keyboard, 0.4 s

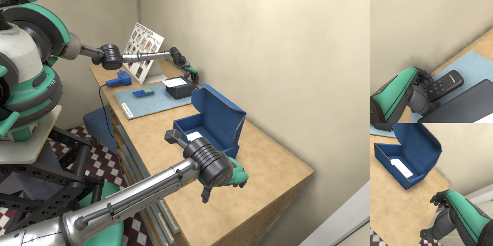R 115 431 293, 0 100 1, 71 0 71, 75, tips 15 2 124, 21 91 125, 4 92 125, -13 92 121, -27 92 108. L 75 543 1094, 2 100 0, -86 2 -52, 57, tips 15 -11 124, 21 -83 126, 4 -83 125, -12 -84 122, -27 -86 109. Base. Camera 1366, 5 61 79, 100 -7 0

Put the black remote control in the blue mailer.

L> x13 thumb 0 -9 0 index 0 8 0 middle 0 7 0 ring 0 7 0 little -1 8 0
